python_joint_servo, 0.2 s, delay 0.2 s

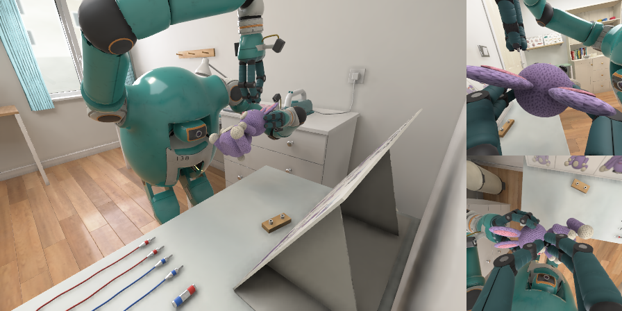R joints 145 37 -73 86 -59 96 -24, 406 74 281, -1 9 -100, 34 -94 -9, 2, tips 0 -9 146, 12 8 147, -12 12 147. L joints 25 49 9 133 -49 50 -159, 366 109 194, 10 -99 12, -97 -12 -23, 81, tips 0 49 145, 12 -49 147, -12 -49 146. Torso joints 381. Base. Camera 855 -341 380, -74 54 -40, 61 79 -5
right.servo_j([2.535, 0.645, -1.270, 1.505, -1.026, 1.677, -0.415])
right.gripper.move(0.002)
right.move_thumb(0.000, -0.009, 0.146)
right.move_index(0.012, 0.008, 0.147)
right.move_middle(-0.012, 0.012, 0.147)
left.servo_j([0.436, 0.860, 0.150, 2.317, -0.863, 0.881, -2.773])
left.gripper.move(0.081)
left.move_thumb(0.000, 0.049, 0.145)
left.move_index(0.012, -0.049, 0.147)
left.move_middle(-0.012, -0.049, 0.146)
torso.move(0.381)
base.move(0.000, 0.000, 0.000)

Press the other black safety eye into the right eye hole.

right.servo_j([2.543, 0.650, -1.268, 1.603, -1.003, 1.608, -0.131])
right.gripper.move(0.000)
right.move_thumb(0.000, -0.005, 0.144)
right.move_index(0.012, 0.006, 0.146)
right.move_middle(-0.012, 0.008, 0.146)
left.servo_j([0.434, 0.856, 0.148, 2.316, -0.863, 0.882, -2.778])
left.gripper.move(0.066)
left.move_thumb(0.000, 0.022, 0.142)
left.move_index(0.012, -0.026, 0.145)
left.move_middle(-0.012, -0.026, 0.145)
torso.move(0.382)
